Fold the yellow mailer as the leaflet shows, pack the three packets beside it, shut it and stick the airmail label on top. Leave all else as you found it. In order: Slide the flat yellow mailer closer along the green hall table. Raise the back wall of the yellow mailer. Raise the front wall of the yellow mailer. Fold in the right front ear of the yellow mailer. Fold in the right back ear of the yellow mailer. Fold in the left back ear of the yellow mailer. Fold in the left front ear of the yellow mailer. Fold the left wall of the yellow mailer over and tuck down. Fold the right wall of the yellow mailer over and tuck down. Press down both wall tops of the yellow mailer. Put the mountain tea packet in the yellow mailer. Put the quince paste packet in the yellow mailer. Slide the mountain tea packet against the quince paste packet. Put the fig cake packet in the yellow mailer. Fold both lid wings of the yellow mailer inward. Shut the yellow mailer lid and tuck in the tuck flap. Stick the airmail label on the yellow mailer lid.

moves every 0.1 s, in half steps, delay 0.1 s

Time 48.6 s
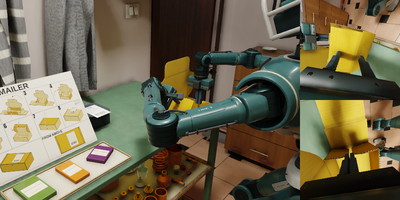C522 R562629569500600500578500438003e629582602 L530622528546568558457574447055e512587422

L506530509469500525500
L503526507465500528496e485472560
L499522504462500530500e486466567
L498518502464500530494
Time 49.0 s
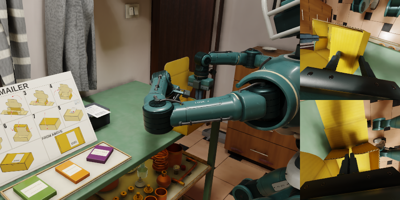C522 R562629570500600500578500438003e629582602 L531627530531587539446550433051e509583433

L496518501465500528500
L498518502465500528495
L496522501465500528500
L494528499467500527494
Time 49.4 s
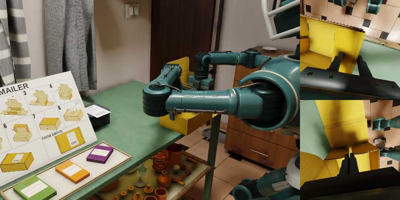C522 R562629570500600500578500438003e629582602 L531631530511599514438517423043e508577448

L493536493469500525500
L490538490474500522490
L492528490484500511493
R504516503498502500506 L495516495495500503494
